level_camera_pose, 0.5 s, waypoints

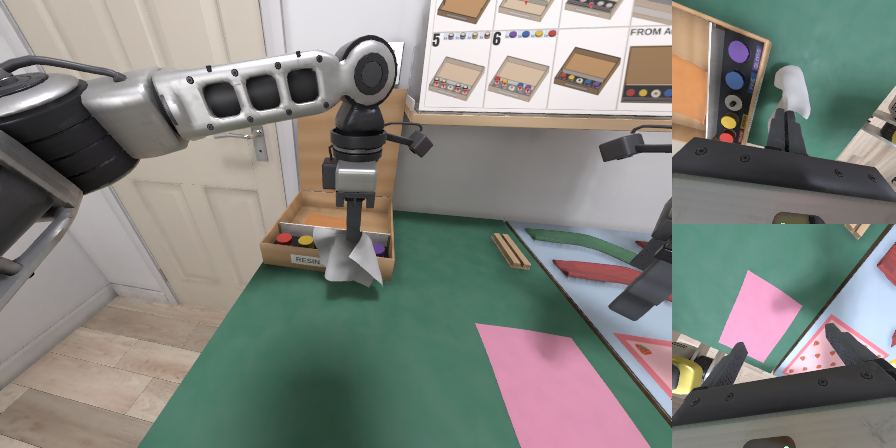R 355 199 183, 0 100 0, 82 0 57, 110. L 27 205 295, 0 100 0, -8 0 -100, 2. Base. Head 3 33. Camera 366, 0 55 84, 100 0 0
R589550296500600500582500557110 L507551324500600500492500400002 B500500500 E500500

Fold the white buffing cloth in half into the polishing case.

L522558322500600501490501400002
